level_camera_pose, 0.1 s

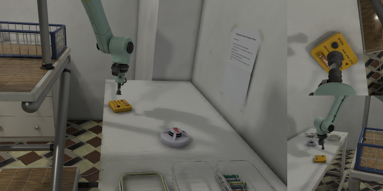R -79 383 949, -2 99 -17, -99 -4 -12, 40. Camera 465, 3 37 93, 100 -7 0
R480596487498599483401496488040

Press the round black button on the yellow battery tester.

hold
